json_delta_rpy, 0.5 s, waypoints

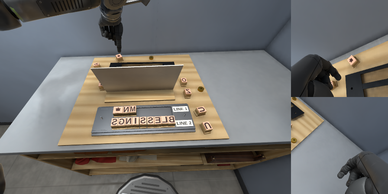R 388 -402 1107, 0 0 -100, 99 17 0, 25, tips 15 19 124, 15 75 125, 7 43 74, -10 40 66, -22 39 59. L 612 188 1024, -5 6 -100, -89 -46 2, 30, tips 15 -16 124, 15 -77 125, 6 -43 74, -10 -40 66, -22 -39 60. Base. Head 7 42. Camera 148 9 1271, 63 9 -77, 12 -99 -2

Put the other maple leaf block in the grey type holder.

{"right": {"position": {"x": -0.1, "y": -0.3, "z": -0.1}, "rotation": {"roll": 0.1, "pitch": 0.0, "yaw": 0.0}, "thumb": {"thumb_x": 0.1, "thumb_y": -0.2, "thumb_z": 0.0}, "index": {"index_x": -0.2, "index_y": -0.7, "index_z": 0.0}, "middle": {"middle_x": 0.0, "middle_y": 0.0, "middle_z": 0.1}, "little": {"little_x": 0.3, "little_y": 0.0, "little_z": 0.1}}, "left": {"position": {"x": 121.9, "y": 56.6, "z": -92.1}, "rotation": {"roll": -3.5, "pitch": -3.2, "yaw": 7.2}, "thumb": {"thumb_x": 0.1, "thumb_y": 0.5, "thumb_z": 0.0}, "middle": {"middle_x": 0.0, "middle_y": 0.0, "middle_z": 0.1}, "ring": {"ring_x": 0.0, "ring_y": 0.0, "ring_z": 0.1}, "little": {"little_x": 0.3, "little_y": 0.0, "little_z": 0.0}}, "base": {"forward": 0.0, "left": -0.1, "turn_left": 0.0}}
